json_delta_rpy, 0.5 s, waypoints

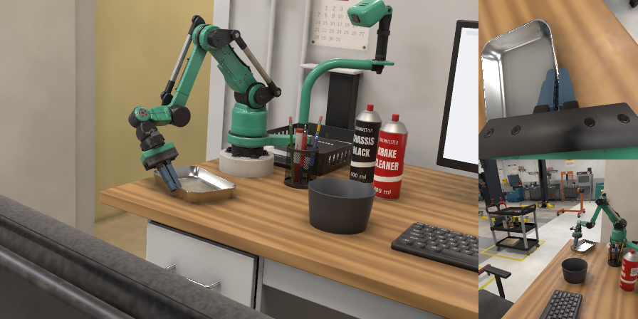R 225 -208 26, 47 45 -76, 41 -87 -26, 3. Camera 1629 -323 460, -95 18 -25, 17 98 6

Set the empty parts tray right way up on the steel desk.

{"arm": {"position": {"x": 0.1, "y": 0.1, "z": -0.5}, "rotation": {"roll": 0.3, "pitch": 0.0, "yaw": 0.0}, "grip": 0.36}}
